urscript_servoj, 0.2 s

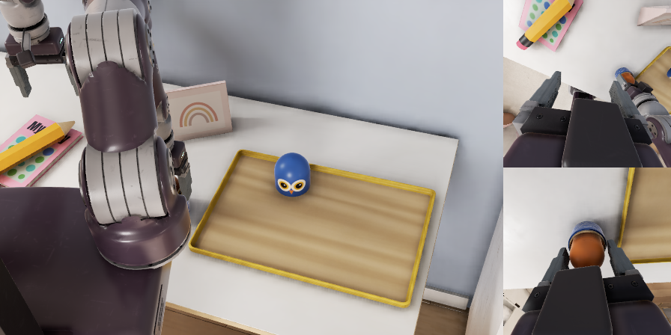R joints -9 44 42 86 2 8 20, 406 -138 68, -1 1 -100, -21 -98 -1, 74. L joints -16 30 21 86 0 42 15, 489 61 276, 0 0 -100, 0 -100 0, 94. Torso joints 706. Base. Camera -473 -416 1053, 69 8 -72, 4 -100 -7
servoj([-0.1644, 0.7622, 0.7356, 1.5001, 0.0293, 0.1466, 0.3440]) # right
rq_move(53) # right
servoj([-0.2745, 0.5214, 0.3665, 1.5086, 0.0062, 0.7346, 0.2701]) # left
rq_move(0) # left
set_torso([0.706])
set_base([0.000, 0.000, 0.0000])

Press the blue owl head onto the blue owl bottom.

servoj([-0.1587, 0.7057, 0.7288, 1.5395, 0.0055, 0.1723, 0.3614]) # right
rq_move(17) # right
servoj([-0.2750, 0.5207, 0.3668, 1.5094, 0.0060, 0.7340, 0.2709]) # left
